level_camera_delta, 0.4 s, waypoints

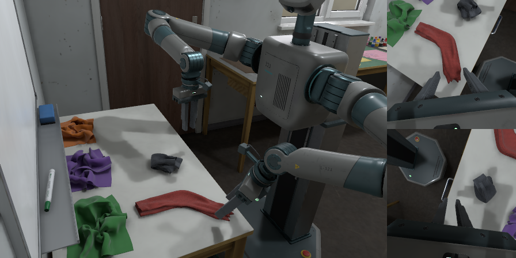R 9 577 1041, 0 100 -1, -81 0 -58, 26. L 130 649 680, -44 87 24, 47 0 88, 74. Base. Camera 1469, 2 49 87, 100 -5 0

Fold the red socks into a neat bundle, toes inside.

R500500500 L500526503 B500500500
